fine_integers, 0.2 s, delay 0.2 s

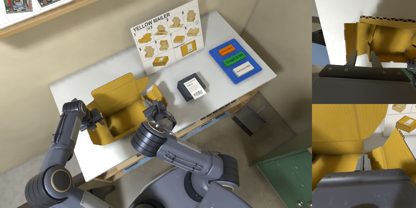R 551 -130 60, 87 4 -49, 5 -100 0, 2. L 539 149 138, -3 -9 -100, -1 -100 9, 40. Base. Camera 119 29 1078, 36 -18 -92, -52 -86 -3
55135,-13048,6027,-26855,-671,-15781,203,53878,14926,13818,30528,-196,-376,4031,0,0,0

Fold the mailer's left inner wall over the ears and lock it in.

54966,-12745,5023,-27073,-861,-15383,0,54748,25020,12157,28543,-432,-22,4031,-4,-4,-1
